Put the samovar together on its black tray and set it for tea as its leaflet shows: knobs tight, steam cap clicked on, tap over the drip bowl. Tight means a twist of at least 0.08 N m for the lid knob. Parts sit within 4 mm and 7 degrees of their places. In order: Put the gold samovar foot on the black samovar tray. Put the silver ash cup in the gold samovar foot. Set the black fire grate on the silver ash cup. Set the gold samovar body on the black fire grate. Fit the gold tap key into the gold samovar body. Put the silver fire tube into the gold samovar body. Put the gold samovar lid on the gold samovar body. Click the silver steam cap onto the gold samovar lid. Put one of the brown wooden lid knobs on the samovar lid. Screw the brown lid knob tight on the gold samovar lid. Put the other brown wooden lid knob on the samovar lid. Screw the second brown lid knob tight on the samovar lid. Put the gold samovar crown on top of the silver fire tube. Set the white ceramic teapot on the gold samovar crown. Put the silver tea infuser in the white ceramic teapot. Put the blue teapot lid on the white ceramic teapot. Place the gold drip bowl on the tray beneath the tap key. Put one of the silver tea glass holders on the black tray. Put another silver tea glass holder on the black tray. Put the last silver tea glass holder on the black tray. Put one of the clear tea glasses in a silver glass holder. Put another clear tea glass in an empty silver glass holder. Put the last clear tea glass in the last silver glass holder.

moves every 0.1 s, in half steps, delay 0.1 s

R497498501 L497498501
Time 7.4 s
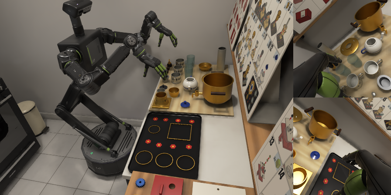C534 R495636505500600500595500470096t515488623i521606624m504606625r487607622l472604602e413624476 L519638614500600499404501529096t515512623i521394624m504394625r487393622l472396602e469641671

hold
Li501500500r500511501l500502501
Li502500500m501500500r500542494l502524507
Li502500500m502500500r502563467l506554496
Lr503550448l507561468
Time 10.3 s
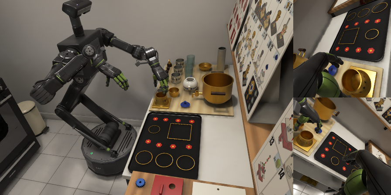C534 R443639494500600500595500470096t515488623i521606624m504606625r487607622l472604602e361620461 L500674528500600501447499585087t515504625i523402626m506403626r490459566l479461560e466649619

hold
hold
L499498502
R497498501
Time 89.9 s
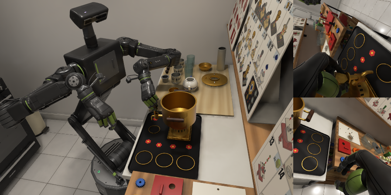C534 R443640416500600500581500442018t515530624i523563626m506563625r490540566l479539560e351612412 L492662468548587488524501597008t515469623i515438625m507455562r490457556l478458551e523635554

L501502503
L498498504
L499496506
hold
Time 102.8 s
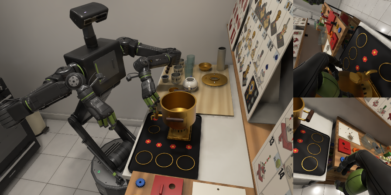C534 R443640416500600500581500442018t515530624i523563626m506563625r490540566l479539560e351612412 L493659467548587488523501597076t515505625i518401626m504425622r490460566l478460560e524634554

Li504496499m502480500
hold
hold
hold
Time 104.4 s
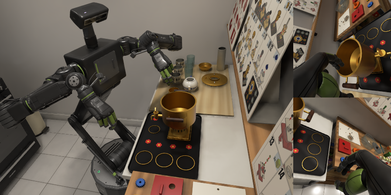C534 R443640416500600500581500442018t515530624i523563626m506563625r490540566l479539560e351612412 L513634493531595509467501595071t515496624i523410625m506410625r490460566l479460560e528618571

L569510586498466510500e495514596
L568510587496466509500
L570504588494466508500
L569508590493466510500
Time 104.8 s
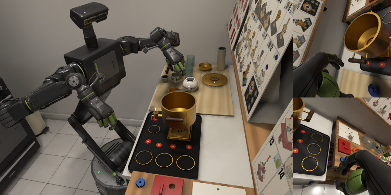C534 R443640416500600500581500442018t515530624i523563626m506563625r490540566l479539560e351612412 L528636511521597513445501583072t515496624i523410625m506410625r490460566l479460560e526620592

L570508588493466510500
L570508588494466508500
L570508588493466506500
L569508590492464508500
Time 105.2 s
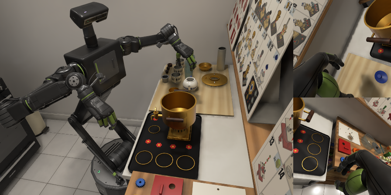C534 R443640416500600500581500442018t515530624i523563626m506563625r490540566l479539560e351612412 L543639530511599511425501566072t515496624i523410625m506410625r490460566l479460560e518621611

L568508589490464507500
L568508589491466505500
L568506587491466505500
L568508587489466504500
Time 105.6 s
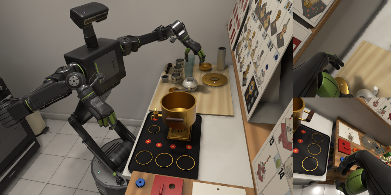C534 R443640416500600500581500442018t515530624i523563626m506563625r490540566l479539560e351612412 L558640549503600506411500545072t515496624i523410625m506410625r490460566l479460560e509619624

L568510589489466504500
L568508589490466502500
L568506587490466502500
L567508587491466500500
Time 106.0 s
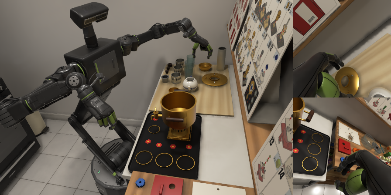C534 R443640416500600500581500442018t515530624i523563626m506563625r490540566l479539560e351612412 L571643566500600499403500524072t515496624i523410625m506410625r490460566l479460560e504617630

L568508589489464500500
L568508589489464500500
L567508587489466500500
L567508587490466498500
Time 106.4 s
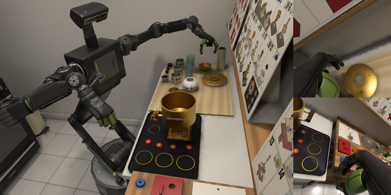C534 R443640416500600500581500442018t515530624i523563626m506563625r490540566l479539560e351612412 L588645587500600490400500495072t515496624i523410625m506410625r490460566l479460560e502616632

L567508587488466497500
L567506587489466495500
L567506587491464496500
L567506585491464496500
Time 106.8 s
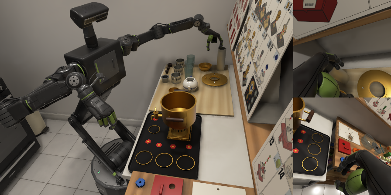C534 R443640416500600500581500442018t515530624i523563626m506563625r490540566l479539560e351612412 L603647606505598482405500470072t515496624i523410625m506410625r490460566l479460560e506619628

L566506582492466494500
L555506568494472493500e533502460
L541502551496478494500
L521496527497488497500
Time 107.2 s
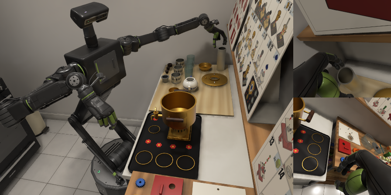C534 R444640416500600500581500442018t515530624i523563626m506563625r490540566l479539560e351613412 L615649621512597478413500450072t515496624i523410625m506410625r490460566l479460560e513620619

L506496507
hold
hold
hold
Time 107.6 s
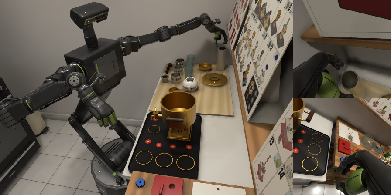C534 R444640416500600500581500442018t515530624i523563626m506563625r490540566l479539560e351613412 L616649622513597478414500449072t515496624i523410625m506410625r490460566l479460560e514620618

hold
L497496497
L496494494
hold
hold
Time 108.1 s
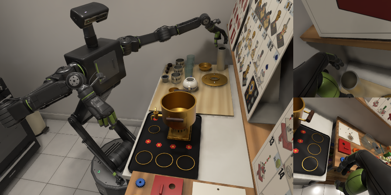C534 R444640416500600500581500442018t515530624i523563626m506563625r490540566l479539560e351613412 L616649622513597478414500449072t515496624i523410625m506410625r490460566l479460560e514620618

L498498499
L505510498501498498500
L511524494
L509538495
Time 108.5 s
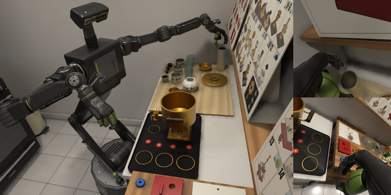C534 R444640416500600500581500442018t515530624i523563626m506563625r490540566l479539560e351613412 L617650622514597478414500448072t515496624i523410625m506410625r490460566l479460560e514620618

L503544497498500499500
L498538499
L497524501
hold
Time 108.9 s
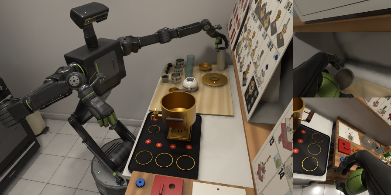C534 R444640416500600500581500442018t515530624i523563626m506563625r490540566l479539560e351613412 L618659621514596478415500448072t515496624i523410625m506410625r490460566l479460560e514623617

L496500498
hold
Lt500495500i500506500m500505500
hold
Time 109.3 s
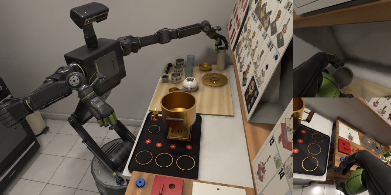C534 R444640416500600500581500442018t515530624i523563626m506563625r490540566l479539560e351613412 L618661621514596478414500448072t515496624i523410625m506410625r490460566l479460560e514623617

Lt500495500i500506500m500505500
Lt500495500i500505500m500505500
Lt500495500i500505500m500505500
Lt500495500i500505500m500505500
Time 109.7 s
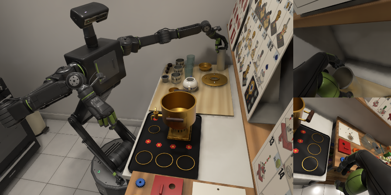C534 R444640416500600500581500442018t515530624i523563626m506563625r490540566l479539560e351613412 L618661621514596478415500448058t515490624i523417625m506417625r490460566l479460560e514623617

Lt500496500i500499500m501505500
Lt500497500i500501500m500501500
Lt500489499i500506500m500504499r500500498l500500498
Lt501481497i499510499m500509498r500500497
Lt501479497i499511499m500511498r500500497l500500497
Lt502478496i499512498m500513497r500500497
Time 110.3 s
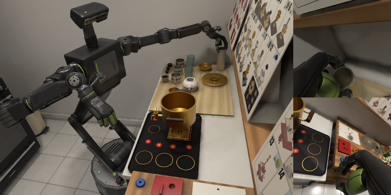C534 R444640416500600500581500442018t515530624i523563626m506563625r490540566l479539560e351613412 L618661621514596478415500448051t515486624i524420625m506420625r490460564l479460557e514623617

Lr500500497l501500498
Lr500500497l501499498
Lr500500497l501499498
L498484499l500500498
L496464498r500499497l500500498
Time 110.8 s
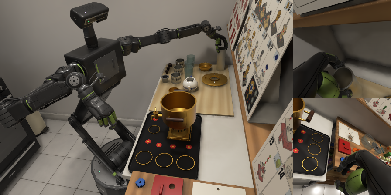C534 R444640416500600500581500442018t515530624i523563626m506563625r490540566l479539560e351613412 L618660621514597478415500448051t515486624i524421625m506420625r490460560l479460554e514623617

L487438490501502498500
L470416478501504498500l500499498
L451412463500506500500
L435424449500508500500i499511499r499499499
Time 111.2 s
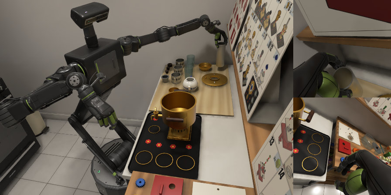C534 R444640416500600500581500442018t515530624i523563626m506563625r490540566l479539560e351613412 L615648618514596478414501450051t515486624i524421625m506420625r490459557l479459552e513621620

L426438441500508500500
L421446436499508502500
L423452433499508502500r500499499l500499499
L424454429499508502500
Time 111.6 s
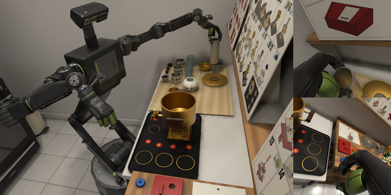C534 R444640416500600500581500442018t515530624i523563626m506563625r490540566l479539560e351613412 L597634603513597478411502455051t515486624i524421625m506420625r490458557l478458551e503616631

L427458424499508502500
L429458418497508501500
L433462415497508501500
L435464414499508502500
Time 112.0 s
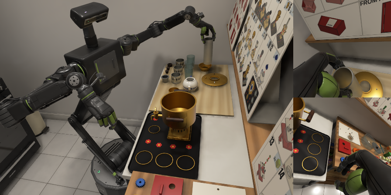C534 R443640416500600500581500442018t515530624i523563626m506563625r490540566l479539560e351613412 L583626587512596476408501460051t515486624i524421625m506420625r490458556l478458551e501615632

L437464411499508502500
L440464410500508500500e534502467
Re497494503 L440466408500508500500e538500458
L442464409499508502500e548502447
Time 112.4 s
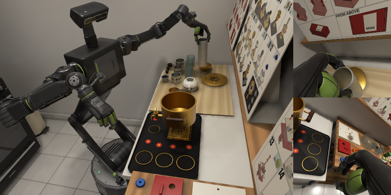C534 R444640416500600500581500442018t515530624i523563626m506563625r490540566l479539560e351612412 L570620568511596476406501465051t515486624i524421625m506420625r490458556l478458551e508616626

L443464407499508502500e553504434
Re499500502 L445462408500508500500e548490432
L447460408500508500500e540470435
Re503506499 L448458409499508502500e530446441
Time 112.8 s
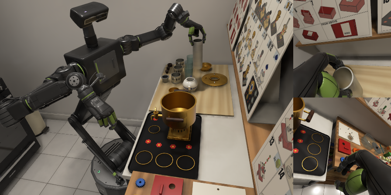C534 R444640416500600500581500442018t515530624i523563626m506563625r490540566l479539560e351611412 L558613548509597475405501470051t515486624i524421625m506420625r490458556l478458551e518613612

L450456410499508502500e522434446
L452454411500508500500e515426441
L453454409500508500500e513430436
L456460406500508500500e510436428
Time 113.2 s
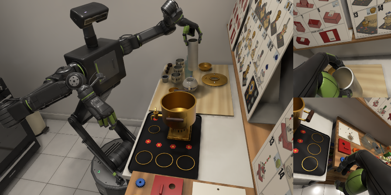C534 R443640416500600500581500442018t515530624i523563626m506563625r490540566l479539560e351612412 L548604528507597475403501476051t515486624i524421625m506420625r490458556l478458551e522598599

L460464403498508499500e501434428
L461468402498508499500e491428431
L462474402500508500500e484428432
L464480399500508500500e477428429
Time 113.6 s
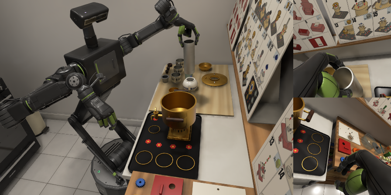C534 R443640416500600500581500442018t515530624i523563626m506563625r490540566l479539560e351613412 L540598507505597475402501481051t515486624i524421625m506420625r490458556l478458551e521583583

L464490399498506499500e473434429
L461500400498506499500e478456422
L458508403497508501500e485478417
L459520405497508501500e487494416
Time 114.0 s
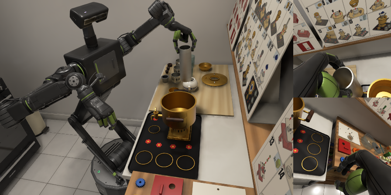C534 R443640416500600500581500442018t515530624i523563626m506563625r490540566l479539560e351612412 L531598484504597475401500486051t515486624i524421625m506420625r490458556l478458551e516573566

L458532411498508499500e487504420
L458546418498508499500t503477496r500499500e489512425
L464562434498508499500e496522439
L472580450498508499500e505532454
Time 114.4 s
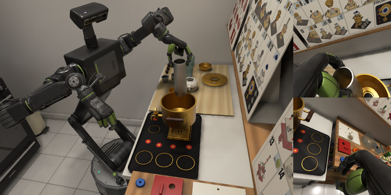C534 R443640415500600500581500442018t515530624i523563626m506563625r490540566l479539560e351613412 L524607467503597474400500491051t516486624i524421625m506421625r490457556l478458551e514574553

L483594470500508500500e513540471
L492600488499506502500e519546487
L498594499499506502500e519544496
L498576504498504499500e516536498
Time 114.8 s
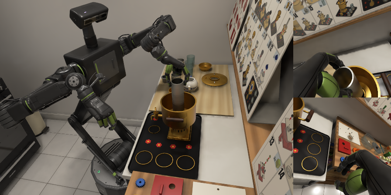C534 R443641416500600500581500442018t515530624i523563626m506563625r490540566l479539560e351613412 L521630461501597474400500497051t517486624i524421625m506421625r490457556l478458551e517585547

L498546504498502499500e509522500
L498518504500502500500
hold
Lt500477496m500511498
